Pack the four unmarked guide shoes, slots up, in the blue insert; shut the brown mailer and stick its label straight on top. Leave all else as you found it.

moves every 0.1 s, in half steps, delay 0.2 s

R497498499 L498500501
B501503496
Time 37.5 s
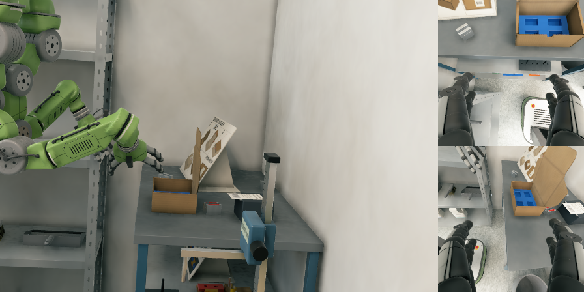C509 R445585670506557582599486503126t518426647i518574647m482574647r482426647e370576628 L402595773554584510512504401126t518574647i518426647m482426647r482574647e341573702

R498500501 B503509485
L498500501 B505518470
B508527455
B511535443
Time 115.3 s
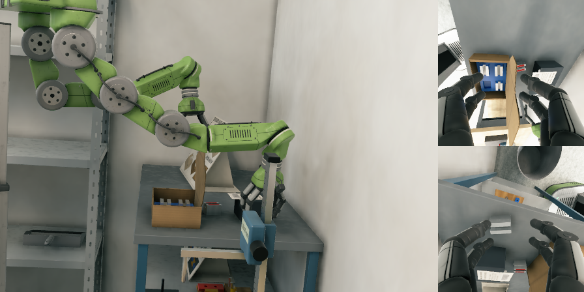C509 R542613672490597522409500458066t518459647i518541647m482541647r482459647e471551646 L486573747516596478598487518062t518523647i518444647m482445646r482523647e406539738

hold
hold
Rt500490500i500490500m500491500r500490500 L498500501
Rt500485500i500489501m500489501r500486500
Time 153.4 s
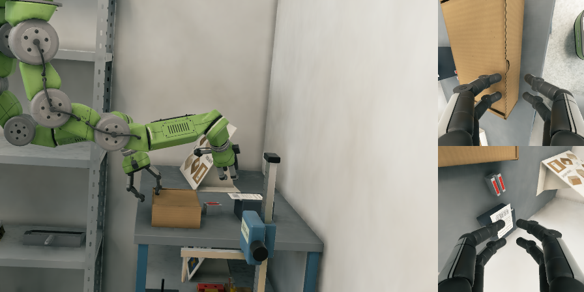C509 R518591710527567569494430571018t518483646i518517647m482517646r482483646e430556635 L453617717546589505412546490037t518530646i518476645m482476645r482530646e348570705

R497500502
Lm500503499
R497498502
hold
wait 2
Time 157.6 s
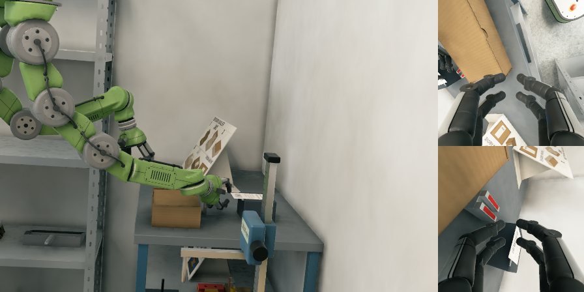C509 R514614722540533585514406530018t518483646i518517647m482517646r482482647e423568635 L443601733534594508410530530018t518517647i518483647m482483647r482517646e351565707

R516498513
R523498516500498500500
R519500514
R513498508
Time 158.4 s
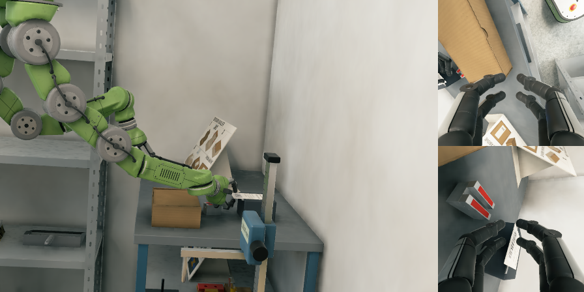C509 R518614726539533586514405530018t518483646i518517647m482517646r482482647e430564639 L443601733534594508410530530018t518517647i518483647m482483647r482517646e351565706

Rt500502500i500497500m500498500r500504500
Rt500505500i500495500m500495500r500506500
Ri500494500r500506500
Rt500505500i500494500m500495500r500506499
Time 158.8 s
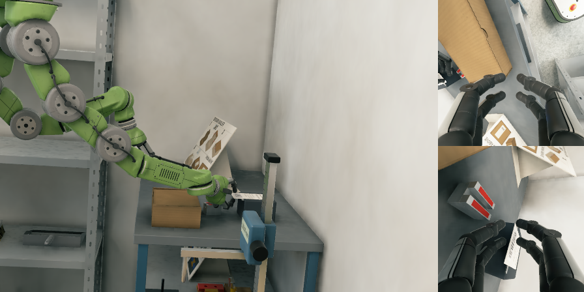C509 R518614726539533586514405530016t518484646i518516647m482516646r482484647e430564639 L443601733534594508410530530018t518517647i518483647m482483647r482517646e351565706

Rt500505500i500494499m500495500r500506499
Rt500505500i500494500m500495500r500506500
Rt500505500i500495500m500495500r500505500
Rt500505500i500496500m500495500r500504500
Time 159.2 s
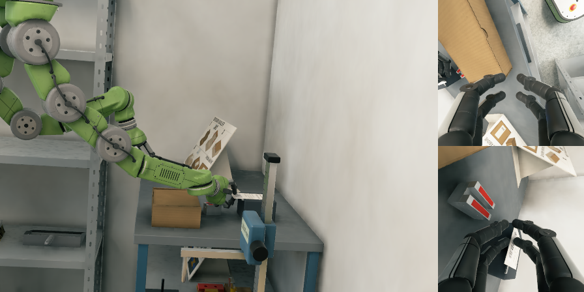C509 R518614726539533586514405530001t518491647i518508647m482510647r482492647e430564639 L443601733534594508410530530018t518517647i518483647m482483647r482517646e351565706

R499496498t500503499i500496498m500495498r500505498
R499484498t500510494i500484491m500484491r500517491
R497470499t500504497i500491495m500492495r500509495
R492452498t500501499i500496498m500496498r500505497
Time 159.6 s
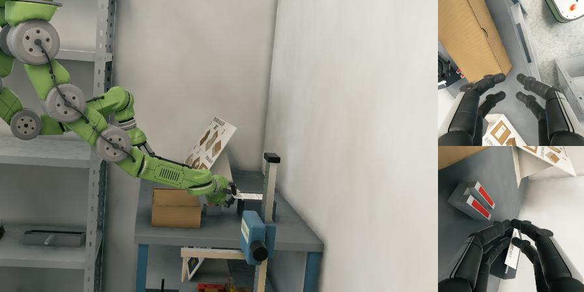C509 R518613726539533586514405530000t518494646i518506646m482507647r482493647e430564638 L443601733534594508410530530018t518517647i518483647m482483647r482517646e351565706

R485436495i500497499
R476424492
R465424490
R435446478503500501500
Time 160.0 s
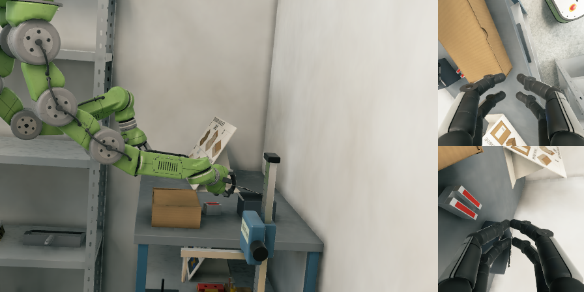C509 R516601725540533586514406530000t518493646i518506646m482507646r482494646e424565636 L443601733534594508410530530018t518517647i518483647m482483647r482517646e351565706

R406470466506502501500i500497498
R383494457
R377502454506502501500 L502498496502502499500
R373508452 L521496491504518499500
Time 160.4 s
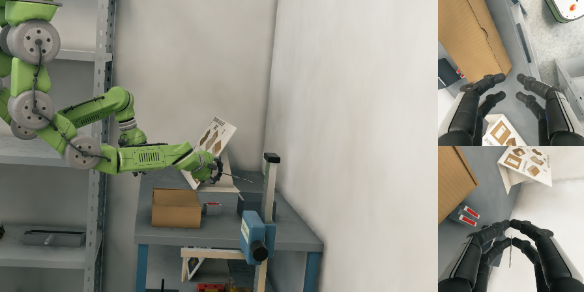C509 R499594719541532586515405528000t518493646i518506646m482507646r482494646e406571627 L443601733534594508410530530018t518517647i518483647m482483647r482517646e351565707

R376510452506500501500 L543492486507536500500
R385512456506500501500 L571490480510556501500
R400510460506500501500 L589488475513570501500
R424508471504500499500 L598486471516578502500
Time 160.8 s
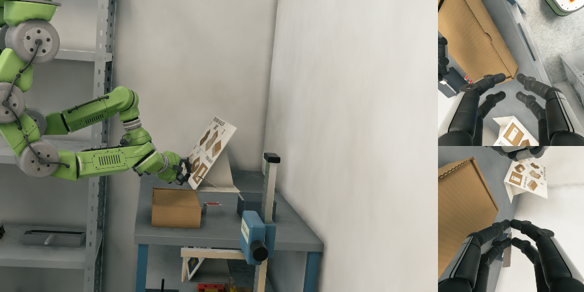C509 R473595709542530586517405525000t518493646i518506646m482507646r482494646e383574613 L451599730535594504420528552018t518517647i518483647m482483647r482517646e359564709

R449506481 L598484471517580501500
R475502490 L593484470516580499500
L586484470514578500500
L571486470514576500500
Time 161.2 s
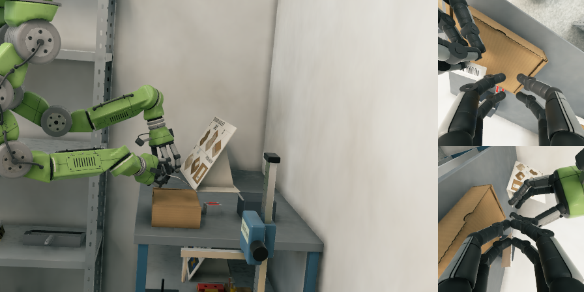C509 R462597704542529586517404524000t518493646i518506646m482507646r482494646e373573606 L472597724533594495461519590018t518517647i518483647m482483647r482517646e379560712

R496500501i500496499 L557486467514576500500
L543486467514574500500
L535484465513572498500
L529486467512570500500
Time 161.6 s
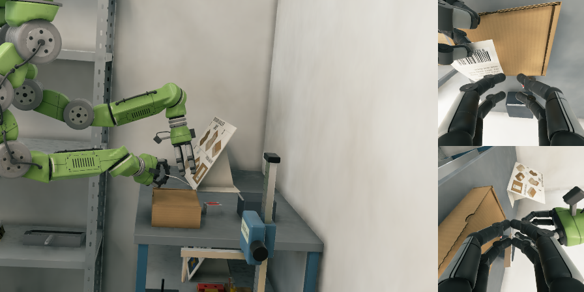C509 R462596705542529586516404524000t518493646i518506646m482507646r482494646e372573606 L485594717527596488515509599018t518517647i518483647m482483647r482517646e394552713

Ri500496498 L524486470513566501500
L517490475510550501500
L511492483506532498500
L502496492503516498500
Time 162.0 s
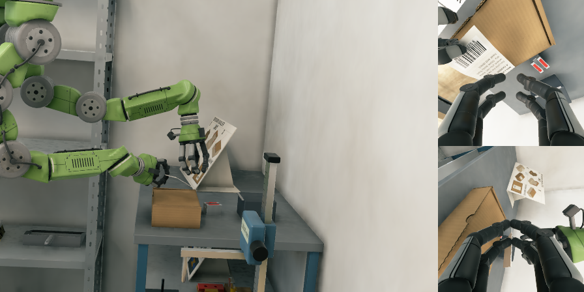C509 R462596704542528586516404524000t518493646i518506646m482507646r482494646e372573606 L491592711520597485557501582018t518517647i518483647m482483647r482517646e403547711

L498496497502506499500
L496498501
hold
hold
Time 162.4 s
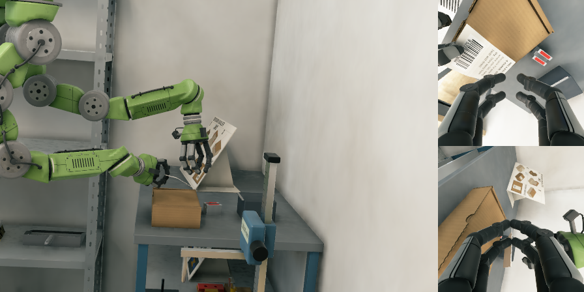C509 R462596704542528586516404524000t518493646i518506646m482507646r482494646e372573606 L491592710519597485563500578018t518517647i518483647m482483647r482517646e404546711

hold
L497498499
L492496498
hold
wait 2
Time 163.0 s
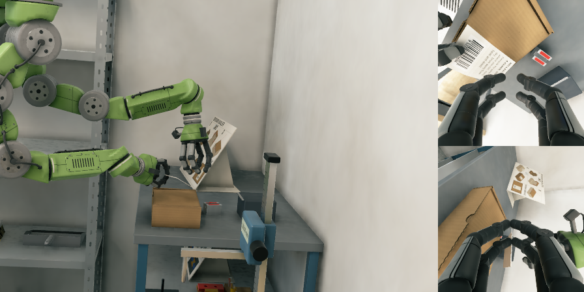C509 R462597705542528586516404524000t518493646i518506646m482507646r482494646e372573606 L490592710519597485563500578018t518517647i518483647m482483647r482517646e403546711

Ri500497499
R500500500 Lt500501500i500499500m500499500r500501500
R500510500 L495508496
R498526501500496500500 L492520488
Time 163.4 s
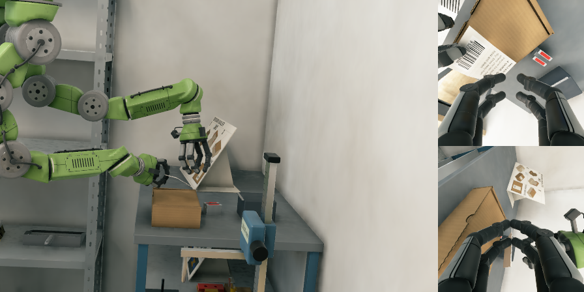C509 R462597705542528586516404524000t518493646i518506646m482507646r482494646e372573606 L490591710519597485563500578018t518517647i518483647m482483647r482517646e403546711

R498536501499494503500 L489534483
R498538501499496506500 L490540480
R497530499498498511500 L489542479
R497520499497498517500 L489542479
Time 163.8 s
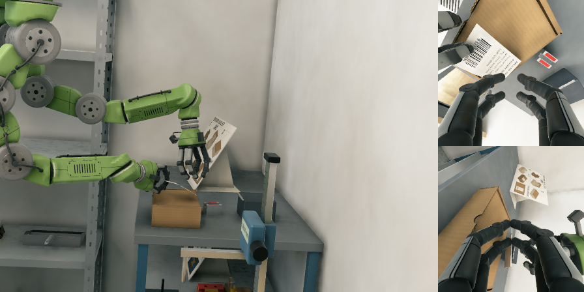C509 R462603705539529587518405524000t518493646i518506646m482507646r482494646e374575608 L489598707519597485563500578019t518518647i518482647m482482647r482518646e401550709

R497506499499498513500 L489538483
R497502499499500506500 L492534491500502500500
L495528496
L496524498
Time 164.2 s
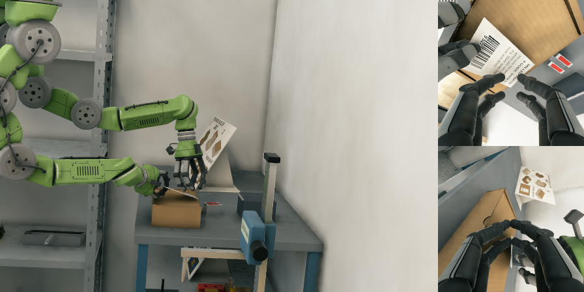C509 R462606705536534587525407526000t518493646i518506646m482507646r482494646e375575609 L487606703519597485563500578019t518518647i518482647m482482647r482518646e399554708

R498498501 L496522501
L496520501
L496514501
Ri500496498
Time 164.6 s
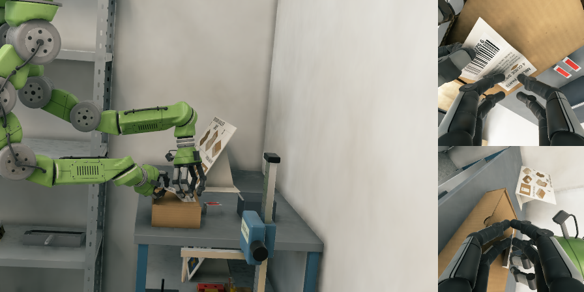C509 R462606705536534587526407526000t518493646i518506646m482507646r482494646e375575609 L487611703519597485563500577018t518518647i518483646m482482647r482518646e398555708

Li500498501
Lt500501500
hold
Rt500501499i500498499m500498499r500502499 Li500497501
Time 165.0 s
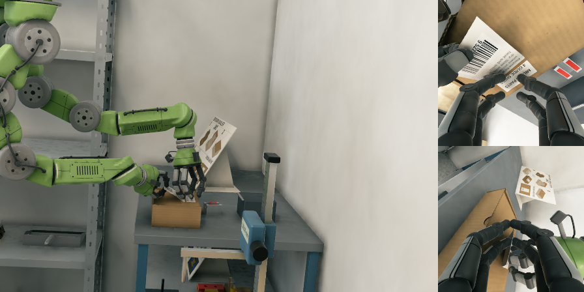C509 R462606705536534587525407526000t518493646i518506646m482507646r482494646e375575609 L487611703519597485563500577018t518517646i518483646m482482647r482518646e398555708

Rt500496500i500504500m500503500r500497500
Rt500493500i500508500m500507500r500492500 Li500496502
Rt500493501i500509501m500508501r500491501
Rr500491501 Li500496502
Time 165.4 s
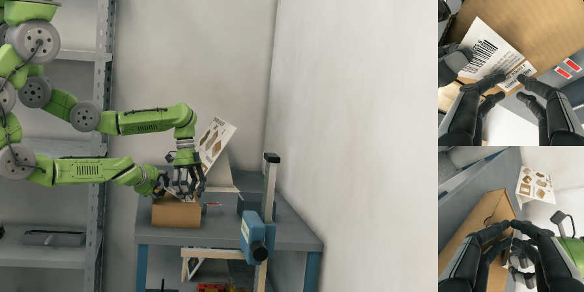C509 R462606705536534587525407526003t518489646i518509646m482510646r482492646e375575609 L487611703519597485563500577018t518518646i518483646m482482647r482518646e399555708

Rt500498500r500494500
Rm500501500r500496500 Lt501502501i500496502
Ri500501500
R482498498 Li500495501
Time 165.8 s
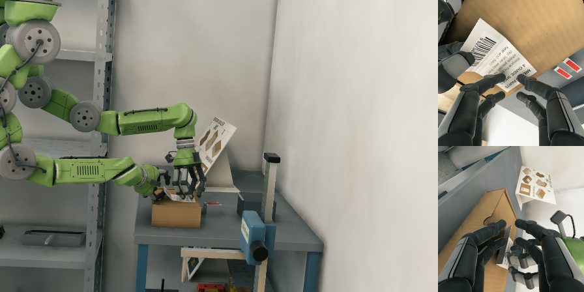C509 R462606705536534587525407526014t518485647i518515647m482515647r482482647e375575609 L487611703519597485563500577018t518517646i518483646m482482647r482518646e399555708

R456496495r500501500
R433496493 Lt500502501
R424500493501500502500r500502500
R435526495501502504500r500502500 Li500496501
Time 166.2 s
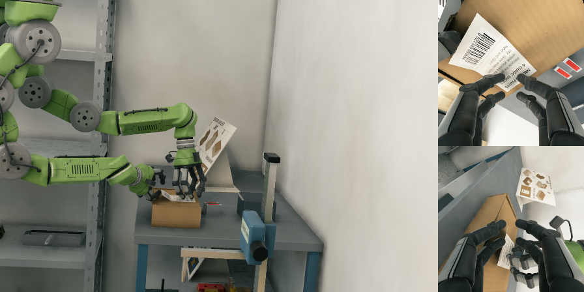C509 R454606704536534587526407526015t518485646i518516647m482515647r482482647e370573604 L487611703519597485563500577020t519517646i518481647m482482647r482518646e399555708

R460558500500504507500 Li500497501
R483580504499504510500 Lt500502501i500498501
R496588505499504510500 Li500499501
R508570505498504508500 L486506500i500500501e488516500
